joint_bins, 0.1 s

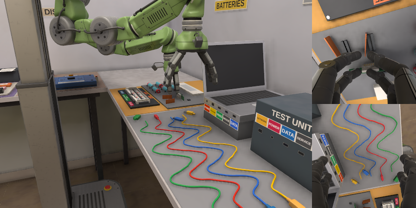R joints 41 -17 95 39 111 158 -99, 392 -470 185, 0 0 -100, -98 19 0, 126, tips 18 -74 147, 18 74 147, -18 74 147, -18 -74 147. L joints -37 4 50 50 39 -122 -26, 486 -94 45, 10 -2 -99, 25 97 0, 9, tips 18 13 147, 18 -13 146, -18 -12 147, -18 13 146. Torso joints 772. Base. Camera 70 -1122 356, 29 90 -33, 95 -31 -1

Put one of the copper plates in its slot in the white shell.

128 128 123 133 130 126 130 255 128 128 128 128 128 128 128 128 128 128 128 128 129 127 127 124 124 136 123 19 128 128 128 128 128 128 128 128 128 128 128 128 132 128 128 128
